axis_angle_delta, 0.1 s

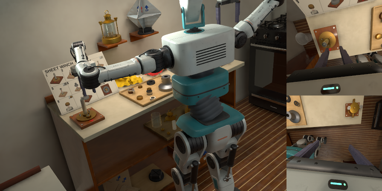R 311 -401 1218, 0 0 -100, 0 -100 0, 128. L 347 526 1019, 0 0 -100, 15 -99 0, 46. Base. Camera -1112 751 1648, 84 -31 -44, -40 -90 -13

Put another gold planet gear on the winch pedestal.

right position: 0.0 0.0 0.0
left position: 2.5 -4.7 -0.5; rotation: 0.00 0.00 -1.00 2.5; gripper: 4.5
base: 0.0 0.0 0.0
